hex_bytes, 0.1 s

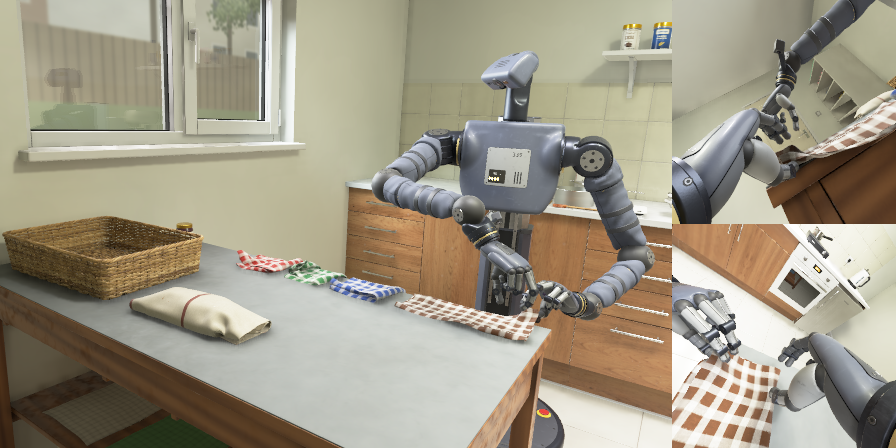R 409 384 1073, 6 100 -6, 71 -8 -70, 42, tips 15 19 124, 24 76 125, 6 75 126, -10 40 67, -22 39 59. L 480 432 1145, -77 37 -51, 32 93 20, 37, tips 15 -21 124, 24 -72 125, 6 -72 125, -10 -40 66, -21 -39 59. Base. Camera 463, 1 21 98, 100 -4 0

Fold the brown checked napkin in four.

800800800800800800900800800800800800800800800800800800800800800800800800800800800800B448017F180080080F80080080F800800800800800800800800800800
